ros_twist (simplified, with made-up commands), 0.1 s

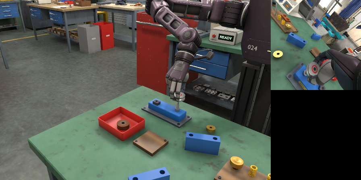R 418 -121 922, 0 0 -100, 96 29 0, 37, tips 13 14 104, 20 64 105, 5 63 105, -8 35 47, -18 35 43. Base. Camera 967 306 1284, -57 -69 -45, -77 64 -1

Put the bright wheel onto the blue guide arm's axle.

twist: {linear: {x: 0.007, y: 0.007, z: -0.019}, angular: {x: 0.00, y: 0.00, z: 0.00}}
gripper: {position: 0.022}
thumb: {thumb_x: 0.000, thumb_y: 0.000, thumb_z: 0.000}
index: {index_x: 0.000, index_y: 0.000, index_z: 0.000}
middle: {middle_x: 0.000, middle_y: 0.000, middle_z: 0.000}
ring: {ring_x: 0.000, ring_y: 0.000, ring_z: 0.000}
little: {little_x: 0.000, little_y: 0.000, little_z: 0.000}
cmd_vel: {linear: {x: 0.000, y: 0.000}, angular: {z: 0.00}}
